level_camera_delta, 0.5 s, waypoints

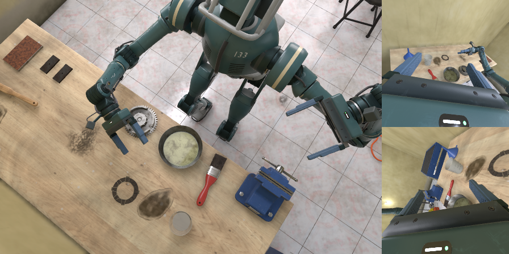R -192 905 189, 54 35 -77, -69 71 -16, 110. L 280 661 168, -89 29 -34, -37 -6 93, 110. Camera 1130, 0 96 27, 100 0 0

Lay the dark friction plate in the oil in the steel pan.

R540612410527508547500 L500500500
